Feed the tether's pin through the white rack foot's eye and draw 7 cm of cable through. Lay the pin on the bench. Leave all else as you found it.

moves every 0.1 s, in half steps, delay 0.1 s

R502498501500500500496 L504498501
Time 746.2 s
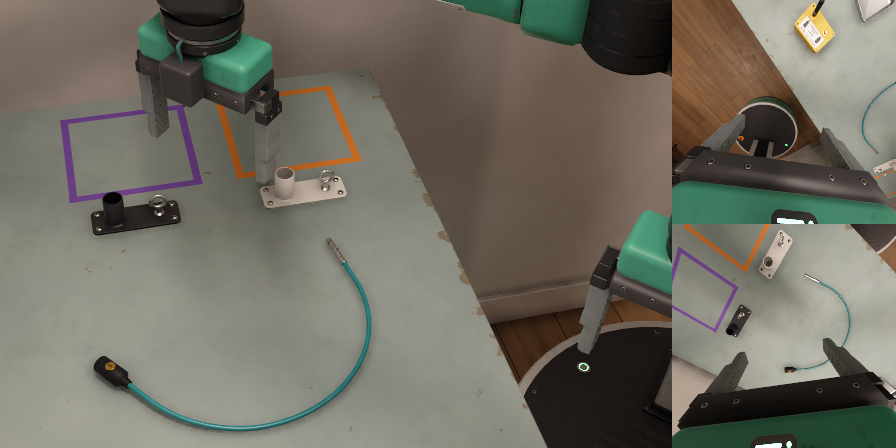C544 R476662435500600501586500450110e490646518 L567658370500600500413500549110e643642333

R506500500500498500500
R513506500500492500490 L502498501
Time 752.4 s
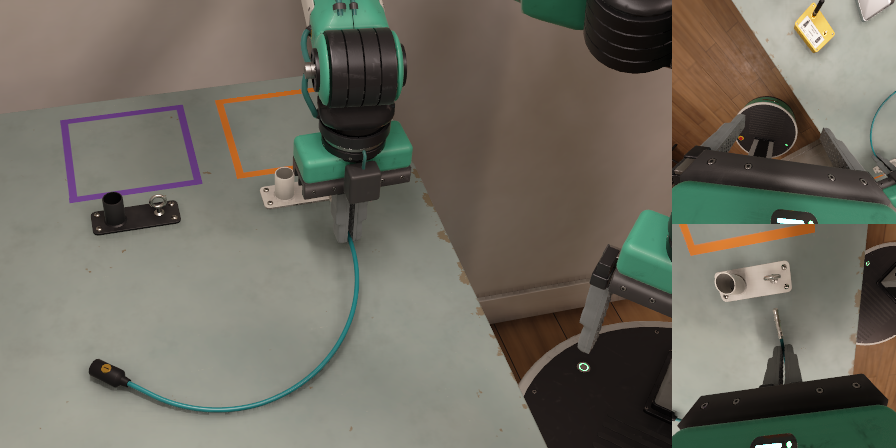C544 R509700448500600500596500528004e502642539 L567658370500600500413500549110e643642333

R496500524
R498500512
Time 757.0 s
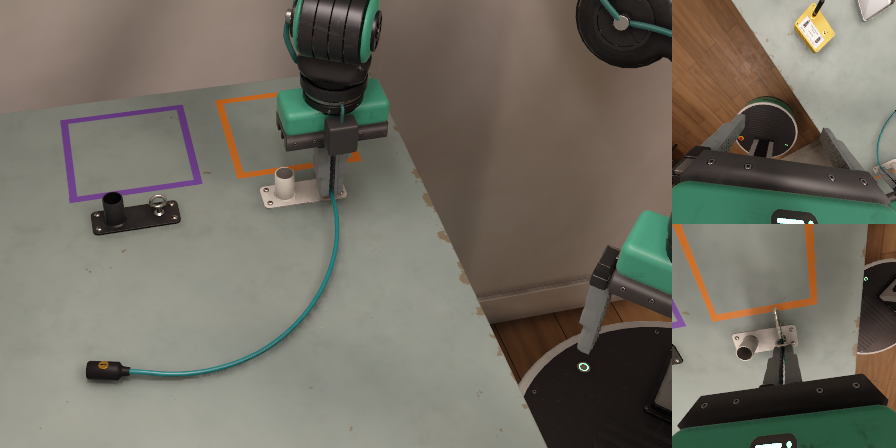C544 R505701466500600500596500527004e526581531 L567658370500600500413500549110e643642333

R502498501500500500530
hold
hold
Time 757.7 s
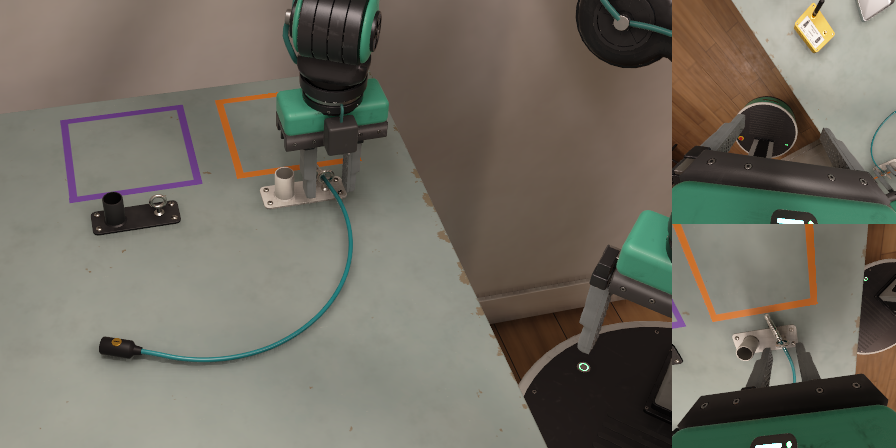C544 R504701466500600500596500527034e526581531 L567658370500600500413500549110e643641333

R495498528500502500500e515494507
R492500535
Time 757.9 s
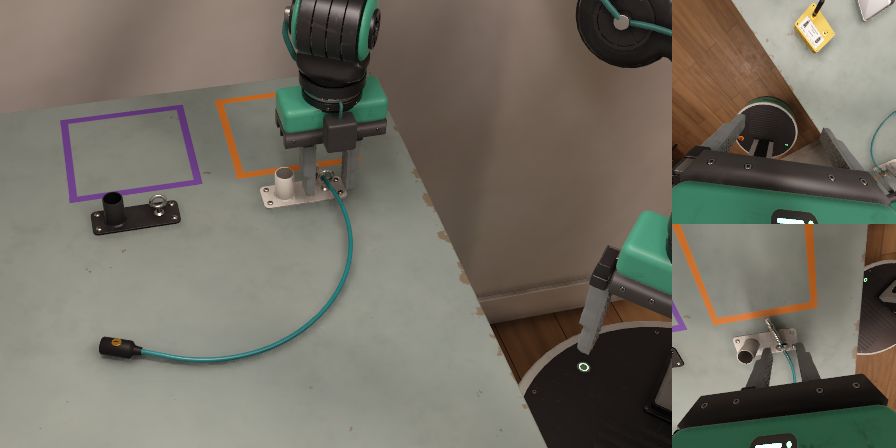C544 R504701469500600500596500527034e528581532 L567658370500600500413500549110e643642333

R494500532
R497498522
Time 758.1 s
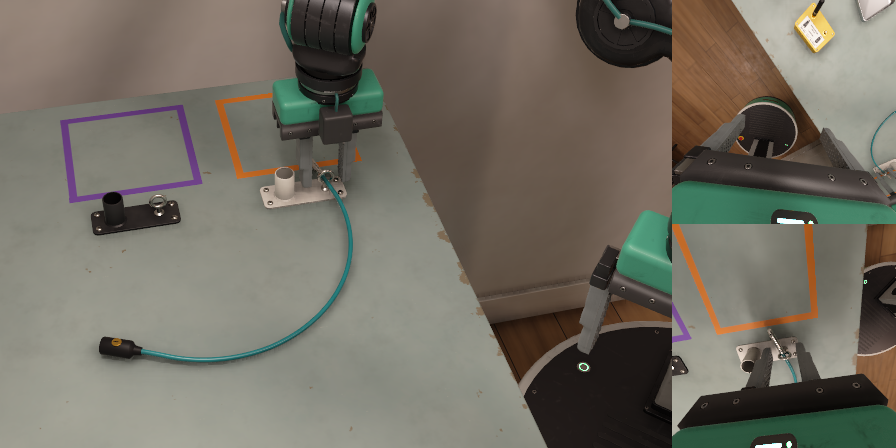C544 R503701472500600500597500526034e529580533 L567658370500600500413500549110e643642333

hold
hold
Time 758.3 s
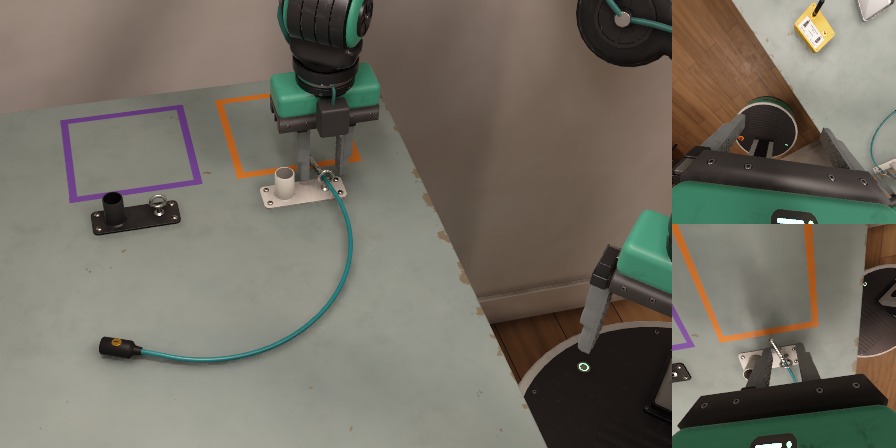C544 R502701474500600500597500526034e531580535 L567658370500600500413500549110e643642333

hold
R501498503499500502466
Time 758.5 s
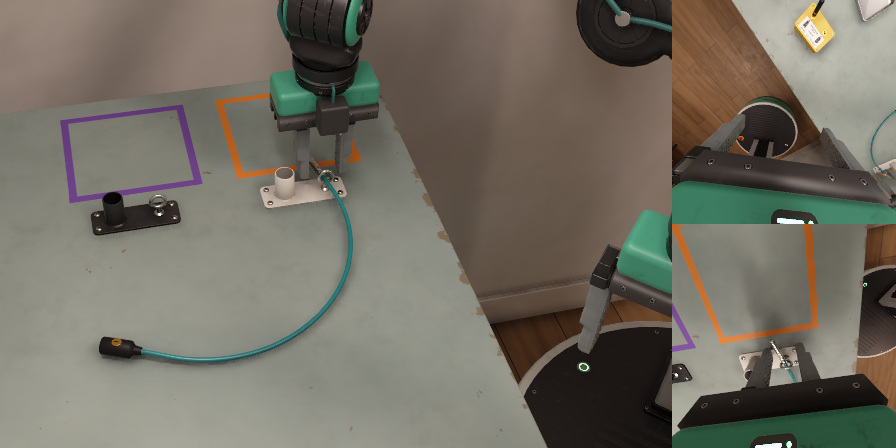C544 R502701475500600500597500526034e531580535 L567658370500600500413500549110e643642333

hold
hold
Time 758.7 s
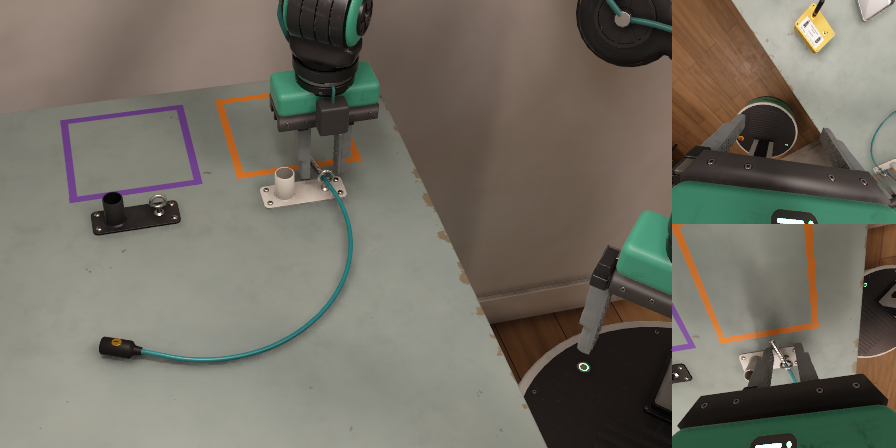C544 R502701475500600500597500526010e531580535 L567658370500600500413500549110e643642333

hold
R501498503
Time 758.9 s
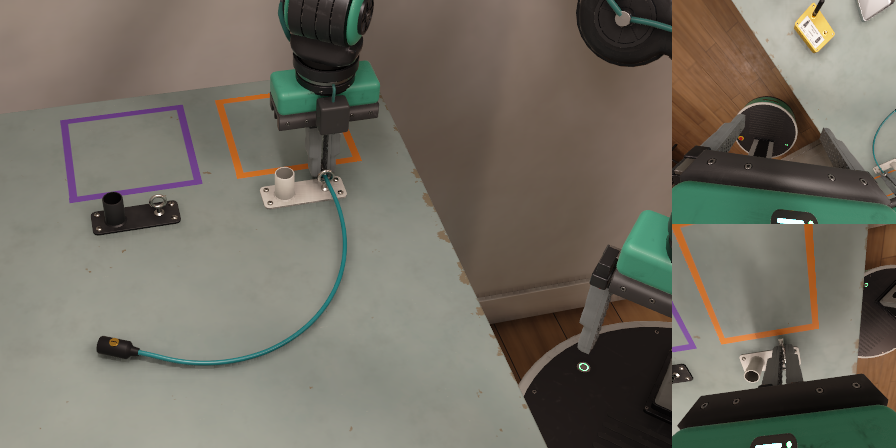C544 R502701475500600500597500526006e531580535 L567658370500600500413500549110e643642333

R500498506500498500500
R496498511498494499500
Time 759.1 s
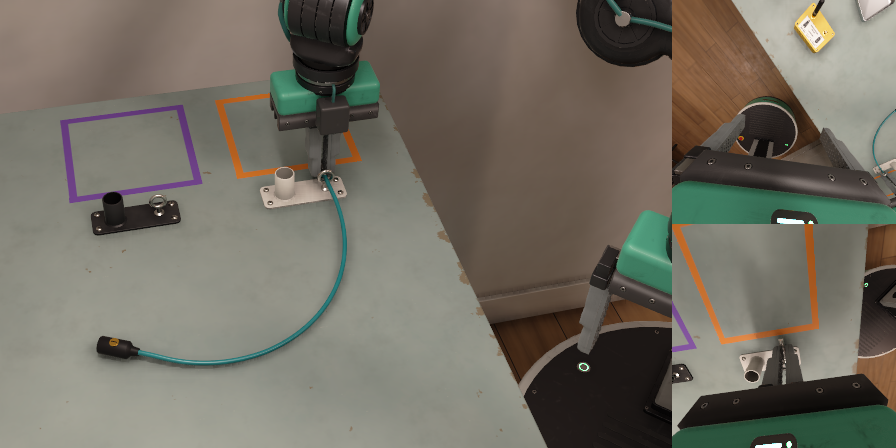C544 R502701475500600500596500526006e531580535 L567658370500600500413500549110e643642333

R491498520498488499500
R486500529498482499500
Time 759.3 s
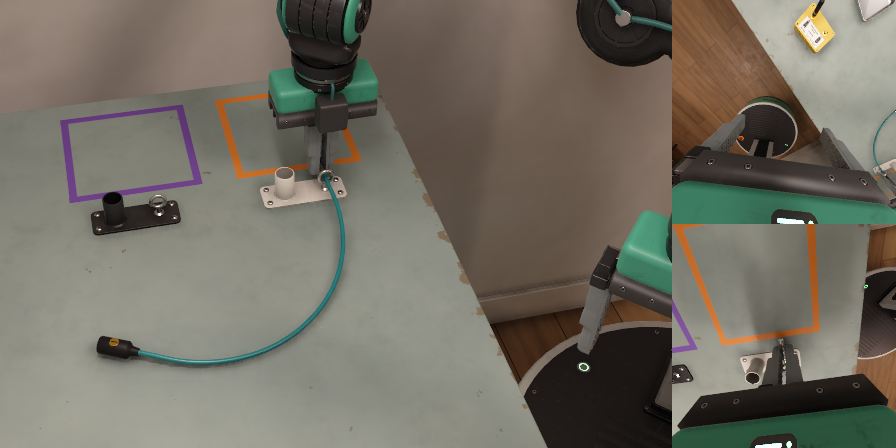C544 R501701477500600499596500530006e533581538 L567658370500600500413500549110e643642333

R482502534496478499500
R478504535494474498500
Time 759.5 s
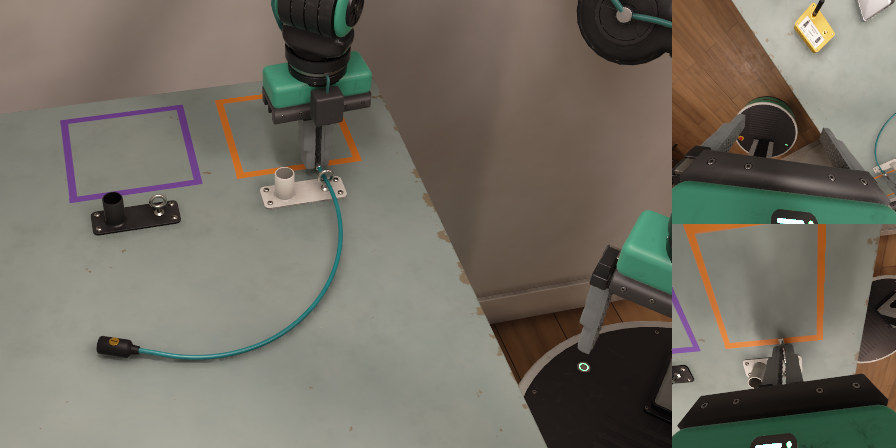C544 R499701480501600498593500537006e534583541 L567658370500600500413500549110e643642333

R475506532494470498500
R476506528497470497500
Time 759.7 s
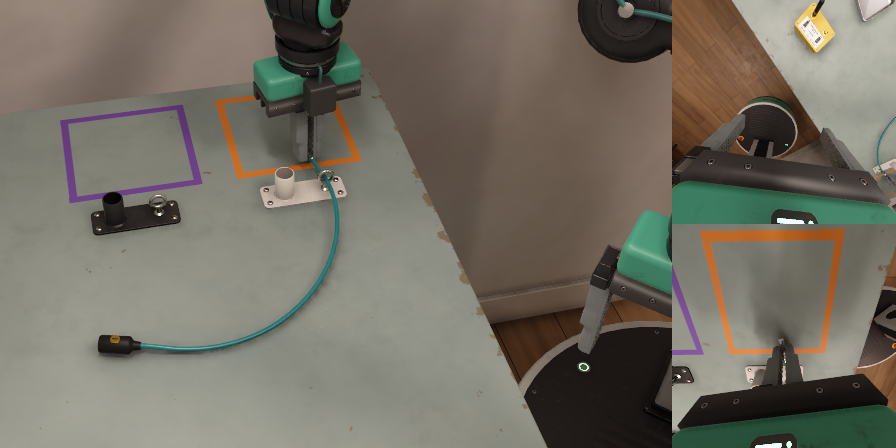C544 R496702484502600495588500547006e535587546 L567658370500600500413500549110e643642333

R480504523497474497500
R482504517496478499500
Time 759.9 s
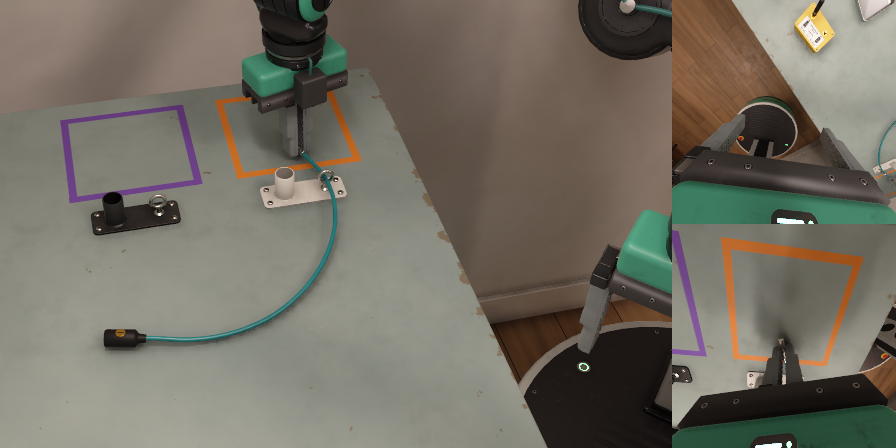C544 R494703487505600494583499556006e535590548 L567658370500600500413500549110e643642333

R485504514496480499500
R490502509498486499500
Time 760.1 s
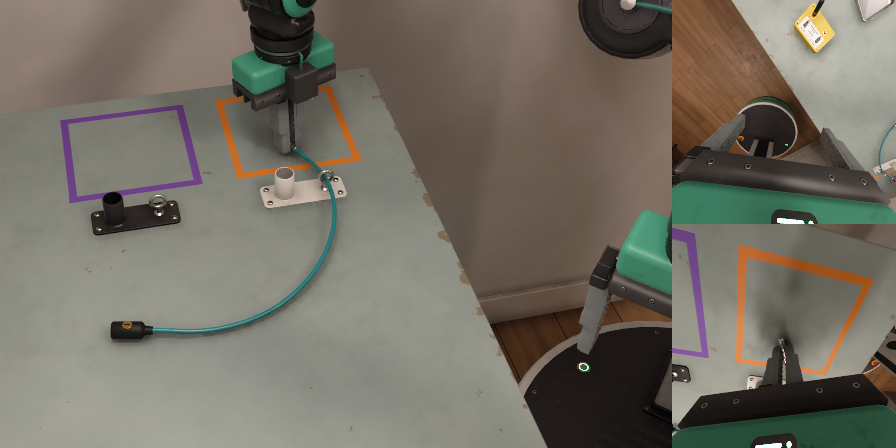C544 R491704488506600493578500563006e535592550 L567658370500600500413500549110e643642333

R494500506500492500500
R497498503500496500500
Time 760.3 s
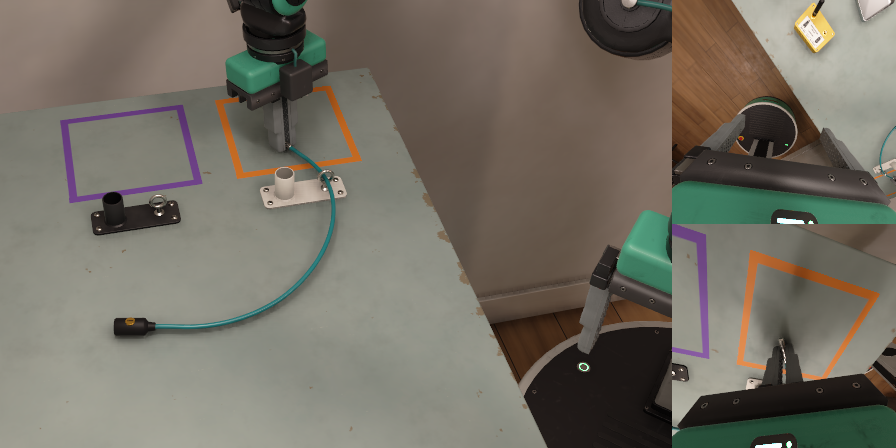C544 R491704489507600493575500566006e535593551 L567658370500600500413500549110e643642333

hold
hold
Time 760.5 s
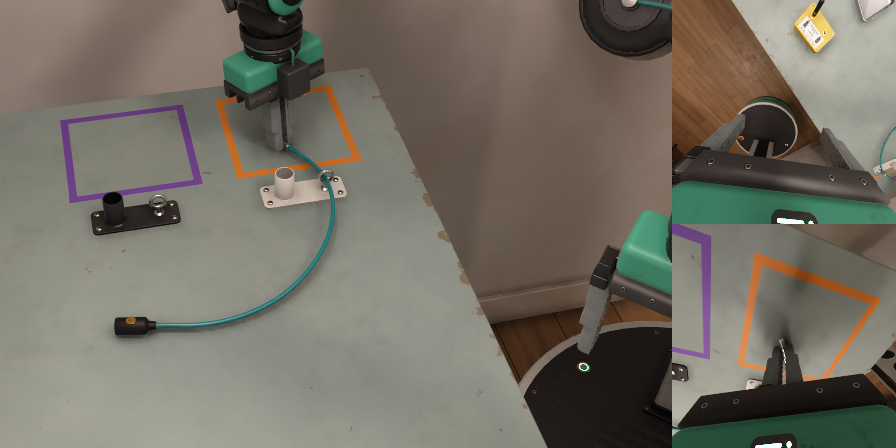C544 R490704489507599493574500567006e534593551 L567658370500600500413500549110e643642333

R502498501499500502528
hold
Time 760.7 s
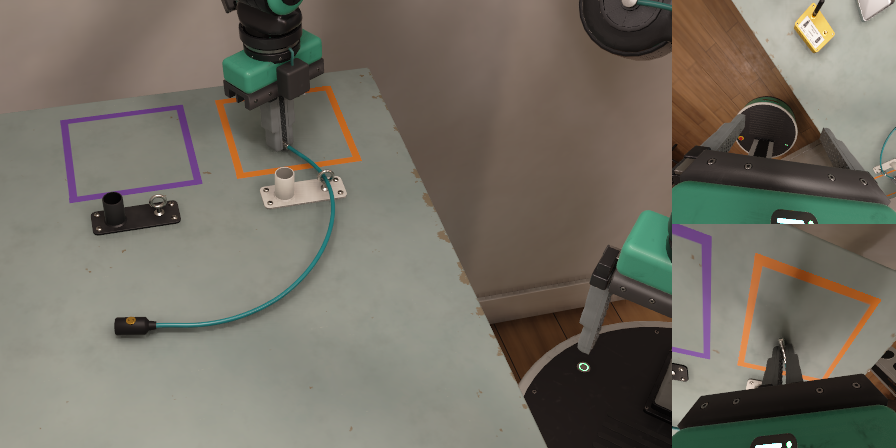C544 R490704489507599493574500567006e534593551 L567658370500600500413500549110e643642333

R502498501500500500500
Re494496494
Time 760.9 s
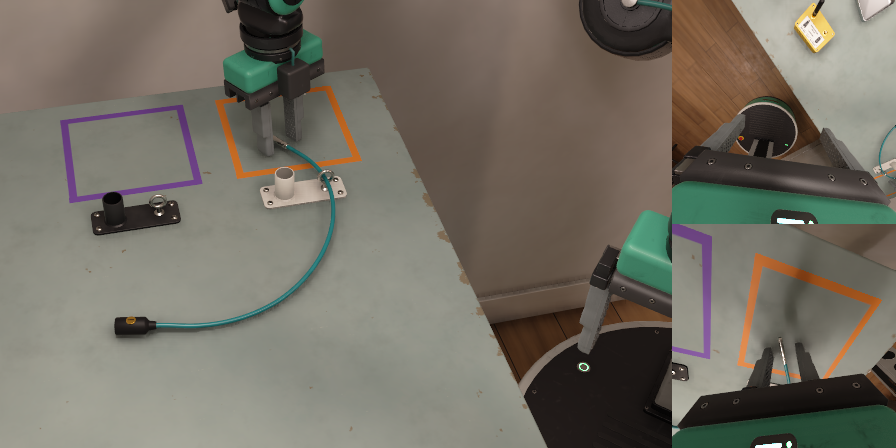C544 R490704489507599492574500568034e535593551 L567658370500600500413500549110e643642333

R502496501
R502490501
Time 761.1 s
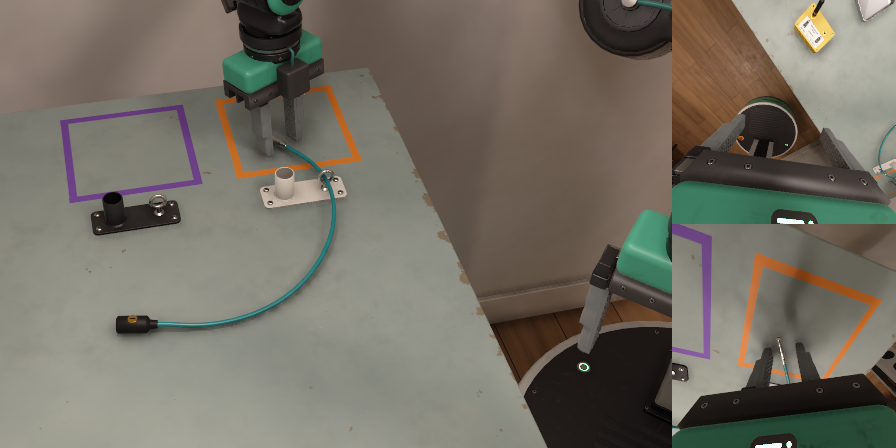C544 R490704489507599493574500568034e534593550 L567658370500600500413500549110e643642333

R504482501
R504466501
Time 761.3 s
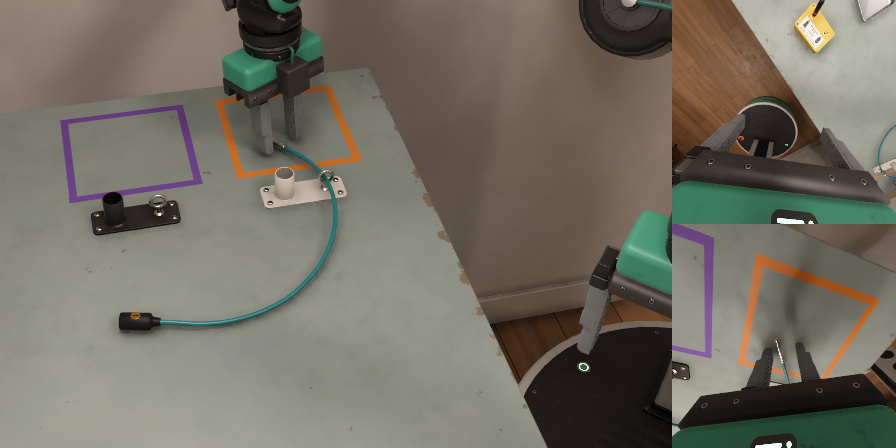C544 R490702489507599493574500567034e535592551 L567658370500600500413500549110e643642333

R504450499500500500514
R504436495
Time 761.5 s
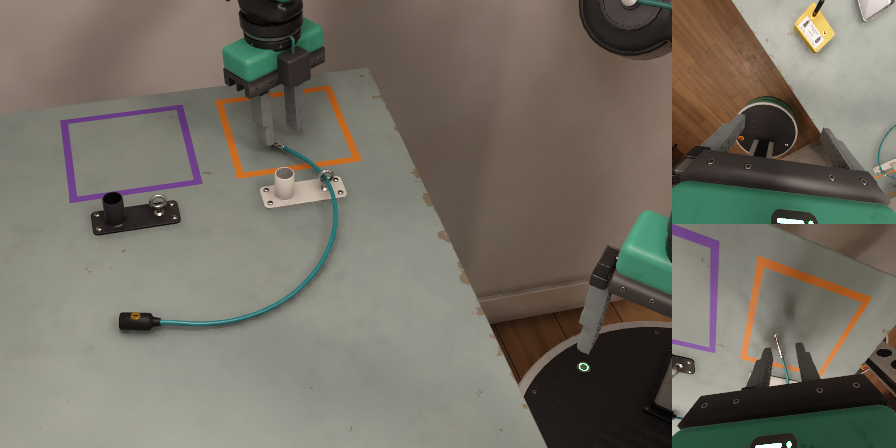C544 R490697489507600493574500567034e538591552 L567658370500600500413500549110e643642333

R504428493500500500524
R504434493e523498512
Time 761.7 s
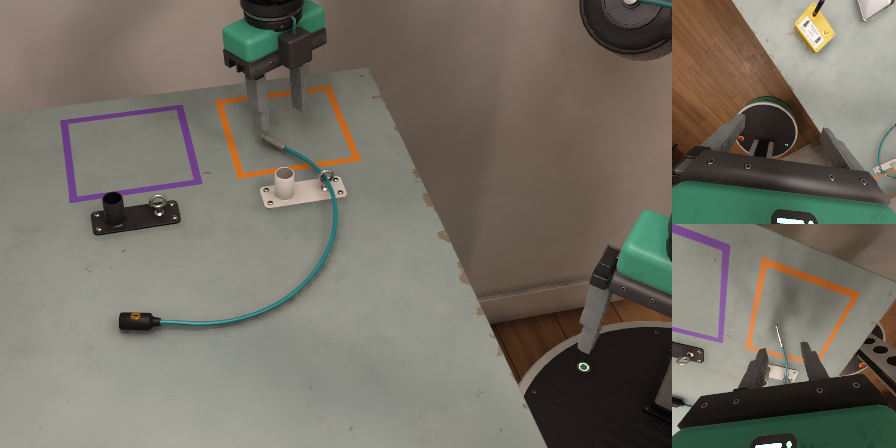C544 R490691489507600493574500567057e540590552 L567658370500600500413500549110e643642333

R504446493500500500503e513516519
R504462495e504522520
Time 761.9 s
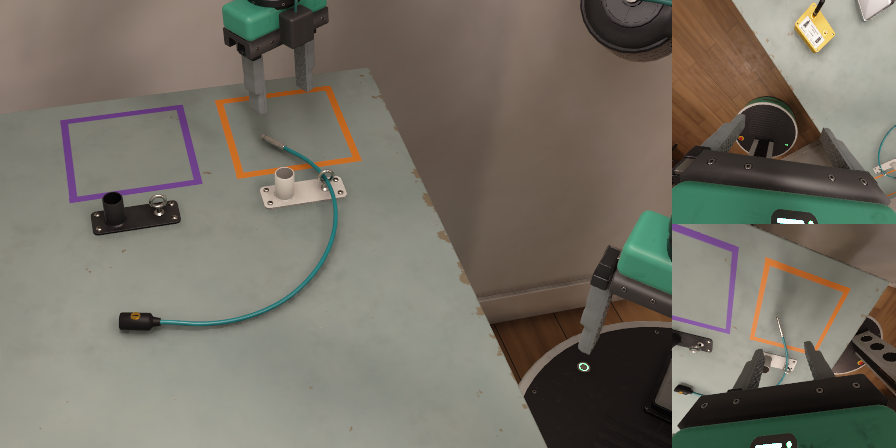C544 R490683487506600493574500567061e544590555 L567658370500600500413500549110e643642333

R503478497e497520514
R503490499e496512505
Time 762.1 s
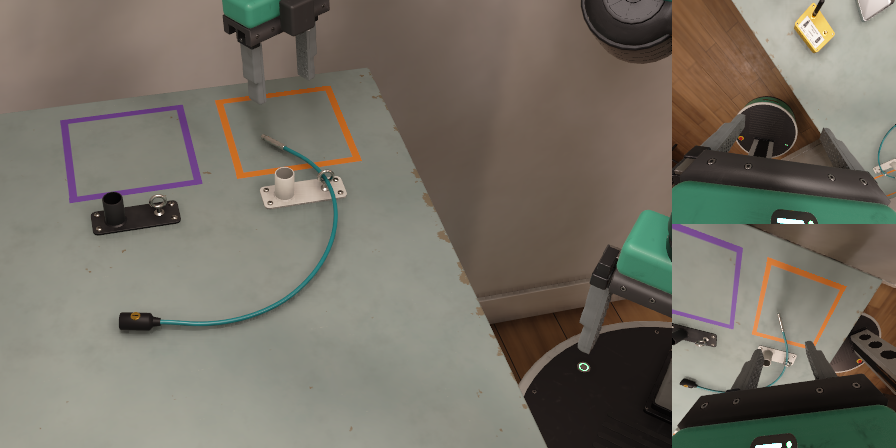C544 R490681487506600493574500567061e545591556 L567658370500600500413500549110e643641333

hold
hold
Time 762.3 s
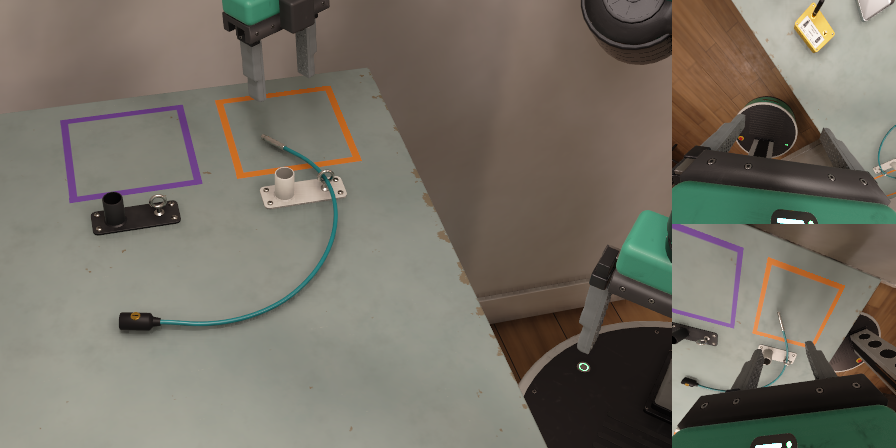C544 R490680487507600493574500567061e545593557 L567658370500600500413500549110e643642333

hold
hold
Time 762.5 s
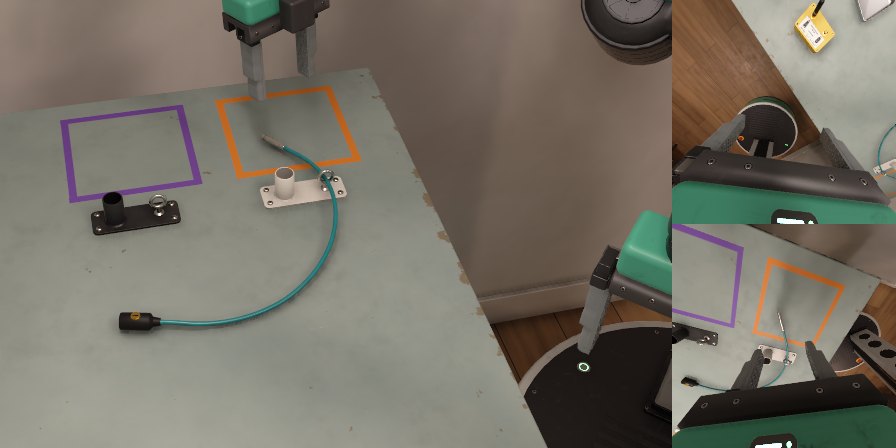C544 R490680487507600493574500567061e545593557 L567658370500600500413500549110e643642333

hold
hold
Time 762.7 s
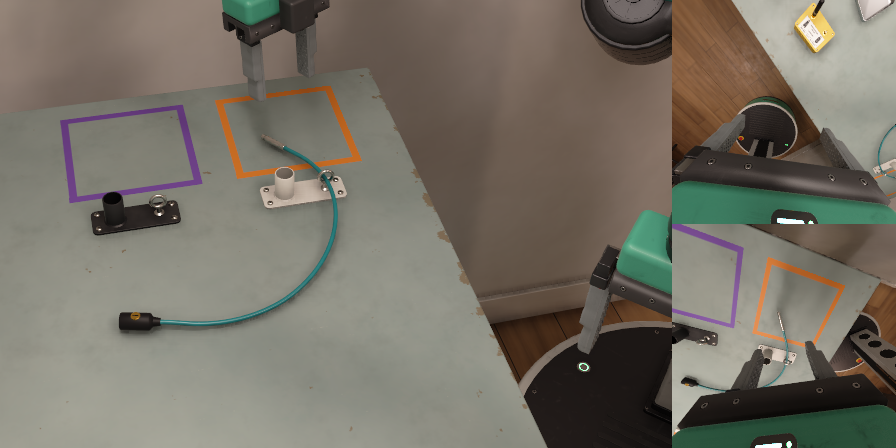C544 R490680487507600493574500567061e545593557 L567658370500600500413500549110e643642333

hold
hold
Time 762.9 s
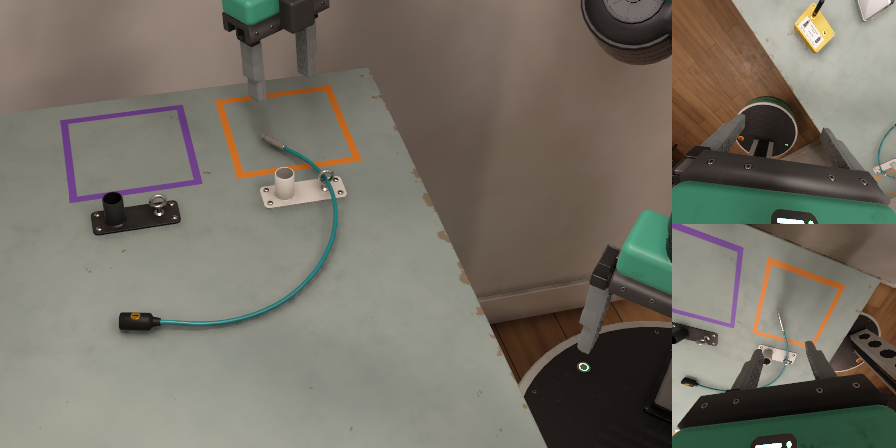C544 R490680487507600493574500567061e545593557 L567658370500600500413500549110e643642333

hold
hold
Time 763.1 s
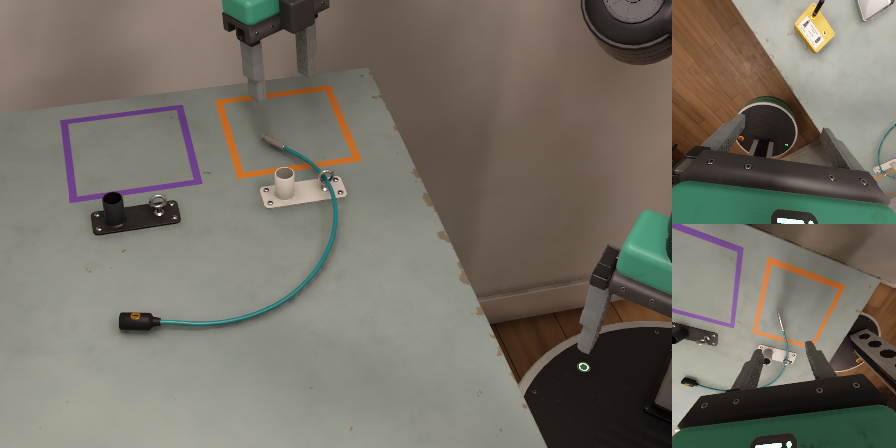C544 R490680487507600493574500567061e545593557 L567658370500600500413500549110e643642333

done
